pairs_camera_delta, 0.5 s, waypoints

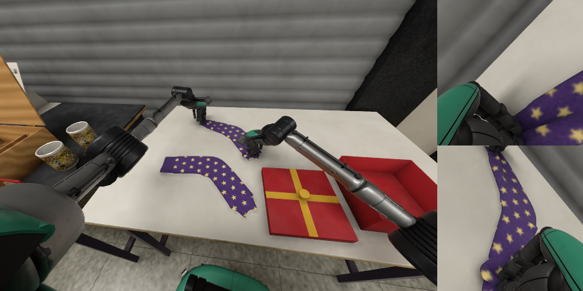R 134 28 600, 4 70 71, -26 -68 69, 0, tips 15 38 126, 21 50 126, 4 50 125, -12 47 122, -28 49 109. L -87 -132 773, 4 72 70, -33 67 -67, 0, tips 15 -37 125, 21 -51 126, 4 -50 125, -12 -47 122, -28 -49 109. Base. Head 15 37. Camera 1283, -4 -71 -70

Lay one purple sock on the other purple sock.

R: position x=+0 y=-5 z=-5 rotation rx=-0.6 ry=+0.3 rz=-0.3 thumb thumb_x=+4 thumb_y=+35 thumb_z=-17 index index_x=-2 index_y=-20 index_z=-9 middle middle_x=+1 middle_y=-8 middle_z=-4 ring ring_x=+0 ring_y=+0 ring_z=+0 little little_x=+0 little_y=+0 little_z=+0 | L: position x=-3 y=-4 z=-5 rotation rx=-0.4 ry=-0.2 rz=+0.1 thumb thumb_x=+4 thumb_y=-35 thumb_z=-17 index index_x=-2 index_y=+18 index_z=-8 middle middle_x=+1 middle_y=+8 middle_z=-4 ring ring_x=+0 ring_y=+0 ring_z=+0 little little_x=+0 little_y=-1 little_z=+0 | base forward=+0 left=+0 turn_left=+0.0
